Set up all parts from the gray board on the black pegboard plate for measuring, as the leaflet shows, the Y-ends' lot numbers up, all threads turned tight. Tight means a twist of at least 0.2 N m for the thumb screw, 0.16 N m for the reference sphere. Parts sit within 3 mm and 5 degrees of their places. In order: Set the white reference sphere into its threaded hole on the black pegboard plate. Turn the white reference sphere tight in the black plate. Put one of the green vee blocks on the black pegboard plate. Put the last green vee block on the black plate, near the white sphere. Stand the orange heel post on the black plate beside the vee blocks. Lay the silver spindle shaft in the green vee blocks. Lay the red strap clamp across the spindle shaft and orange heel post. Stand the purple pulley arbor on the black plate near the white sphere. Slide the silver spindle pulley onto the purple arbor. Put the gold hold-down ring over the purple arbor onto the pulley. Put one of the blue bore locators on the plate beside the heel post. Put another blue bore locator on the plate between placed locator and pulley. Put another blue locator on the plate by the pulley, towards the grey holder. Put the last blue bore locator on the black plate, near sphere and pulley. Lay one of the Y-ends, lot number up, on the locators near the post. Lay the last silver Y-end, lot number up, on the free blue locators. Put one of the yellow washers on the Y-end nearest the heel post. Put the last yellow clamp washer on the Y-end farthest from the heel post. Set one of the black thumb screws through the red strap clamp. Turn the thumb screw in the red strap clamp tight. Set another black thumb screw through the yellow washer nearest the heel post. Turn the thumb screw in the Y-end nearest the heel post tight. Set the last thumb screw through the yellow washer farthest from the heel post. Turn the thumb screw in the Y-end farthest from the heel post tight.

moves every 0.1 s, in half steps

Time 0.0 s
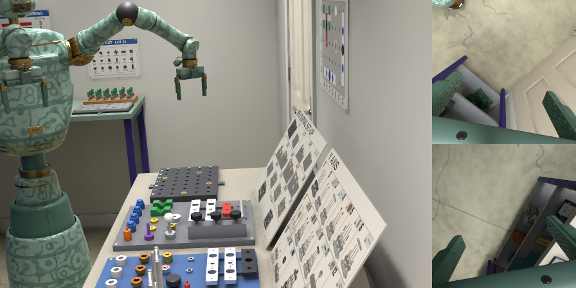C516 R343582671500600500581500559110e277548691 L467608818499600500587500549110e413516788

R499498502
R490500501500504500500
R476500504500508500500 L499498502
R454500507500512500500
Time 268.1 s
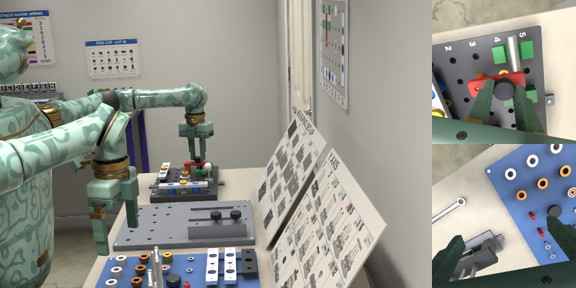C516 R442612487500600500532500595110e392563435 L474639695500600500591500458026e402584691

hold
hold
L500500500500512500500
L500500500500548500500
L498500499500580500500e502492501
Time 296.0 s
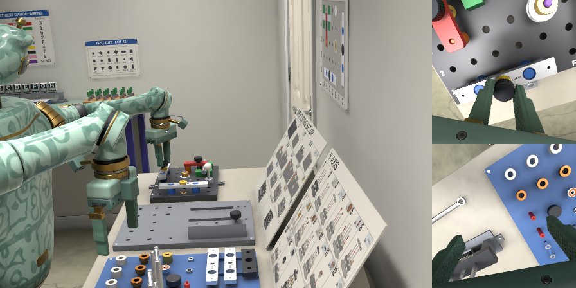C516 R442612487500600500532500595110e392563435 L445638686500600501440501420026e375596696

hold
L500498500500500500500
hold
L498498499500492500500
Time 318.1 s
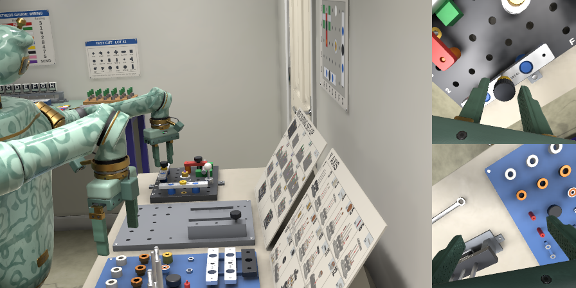C516 R442612487500600500532500595110e392564435 L445639686500600501420501440039e375599696

L498468499
L504454489500496500500
L512450472500490500500
L524462449500478500500
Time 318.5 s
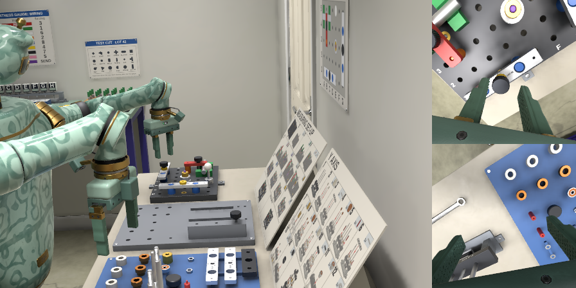C516 R442612487500600500532500595110e392564435 L447630684501600501422501437039e378594696

L533484426500468500500
L538498413500462500500
L541498413500462500500
L539498412497462501500
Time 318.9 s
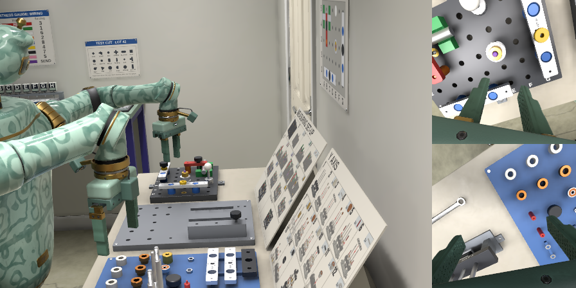C516 R442612487500600500532500595110e392564435 L456628665500600501443501418039e389582695

L539500412498462499500e569452478
Re497494501 L542500411498460499500e572458473
L542498411498460499500
L541498413498462499500
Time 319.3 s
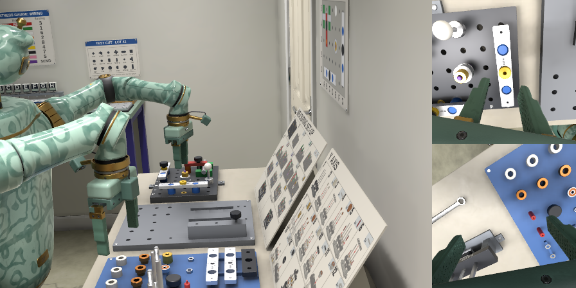C516 R442612487500600500532500595110e392563435 L464628645500600501469500405039e404572689

L541498413499462497500
L544498412501462498500
L542498411500460500500
L542498411498460499500e563464435
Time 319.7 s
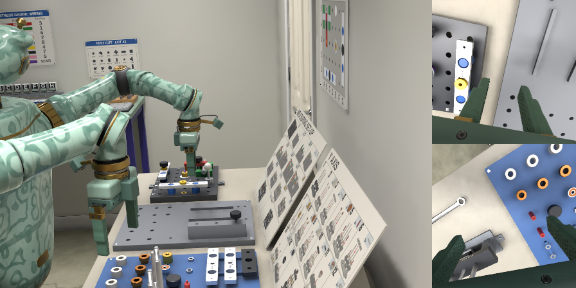C516 R442612487500600500532500595110e392563435 L473628626499600501497501400039e420564677

L541498413499462497500
L543496414499462497500
L543498414499462497500
L544498412498460499500
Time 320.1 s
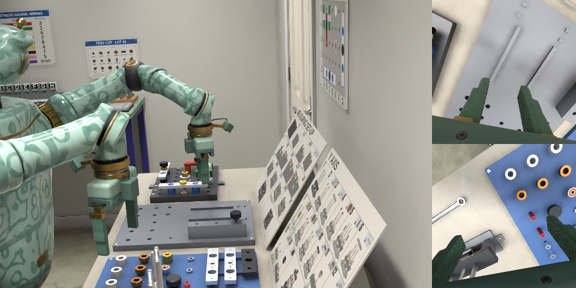C516 R442612487500600500532500595110e392563435 L482628608500600500525501403039e432559661

L544498412498460499500
L544496412499462497500e543504416
L543496414499462497500
L541498413499462497500
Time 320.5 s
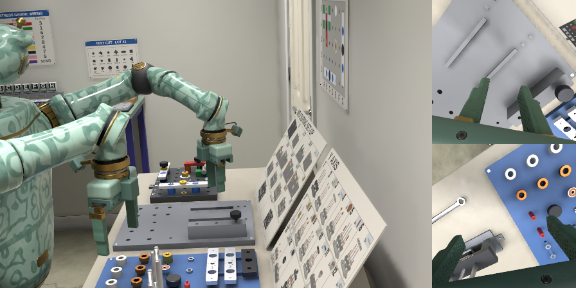C516 R442612487500600500532500595110e392563435 L490628589500600500551500414039e441559643

L544498412499462497500e528516407
L544498412501462498500e524526402
L543500414501460498500e519536399
L532514435499460497500e513536424
